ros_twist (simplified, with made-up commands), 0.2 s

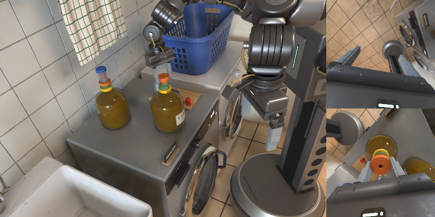R 611 -105 268, -3 9 -100, 94 33 0, 51. L 479 435 421, 0 0 -100, 0 -100 0, 110. Base. Camera 736 831 857, -9 -78 -63, -97 20 -12

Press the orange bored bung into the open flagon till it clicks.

right_twist: {linear: {x: -0.003, y: 0.003, z: 0.019}, angular: {x: -0.29, y: -0.11, z: 0.00}}
right_gripper: {position: 0.040}
left_twist: {linear: {x: 0.000, y: 0.000, z: 0.000}, angular: {x: 0.00, y: 0.00, z: 0.00}}
left_gripper: {position: 0.110}
cmd_vel: {linear: {x: 0.000, y: 0.000}, angular: {z: 0.00}}
